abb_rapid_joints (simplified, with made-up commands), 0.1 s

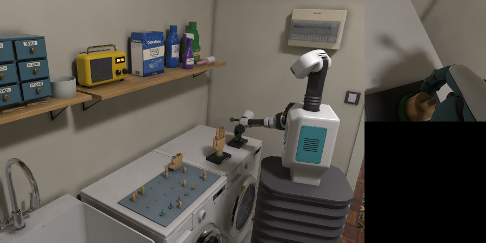R joints -3 63 57 37 -47 54, 296 -798 909, -1 -1 -100, 37 -93 1, 53, tips 15 13 124, 24 81 125, 6 81 125, -10 41 64, -22 40 58. Torso joints 430. Base. Camera 219 1227 1761, 22 -91 -35, -97 -25 3
MoveAbsJ [-2.8,63.5,56.6,37.3,-46.7,53.6], v10, fine, tool0;
g_MoveTo 53.1;
Set_thumb [15.2,12.8,124.1];
Set_index [23.8,81.0,125.4];
Set_middle [6.2,80.8,125.3];
Set_ring [-10.0,40.8,63.8];
Set_little [-22.2,40.3,57.9];
Set_torso [430.4];
Set_base [0.0,0.0,0.0];

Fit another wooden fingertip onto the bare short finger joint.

MoveAbsJ [-3.4,64.0,57.2,37.7,-46.8,54.1], v30, fine, tool0;
g_MoveTo 52.9;
Set_thumb [15.3,12.4,124.0];
Set_index [23.8,81.2,125.4];
Set_middle [6.3,80.6,125.2];
Set_ring [-10.0,40.8,64.6];
Set_little [-21.2,40.3,58.9];
Set_base [0.1,0.2,0.0];
